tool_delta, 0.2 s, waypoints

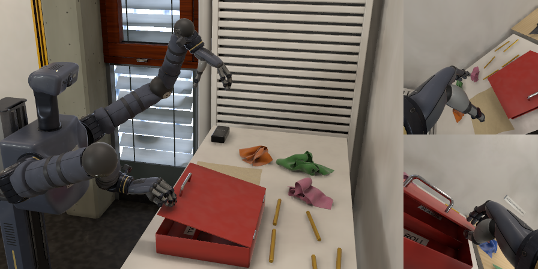R -104 792 1349, 67 72 -17, 70 -69 -18, 22, tips 15 29 125, 21 66 125, 4 65 125, -12 66 122, -28 68 109. L 36 476 1635, 0 100 0, -97 0 25, 96, tips 15 12 123, 21 -106 124, 4 -106 125, -13 -107 122, -28 -104 102. Base. Camera 1747, 0 38 93, 100 0 0

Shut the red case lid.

R500496501500500500497t500504499i500500500m500500500r500500499l500500500 L500501500 B500500500
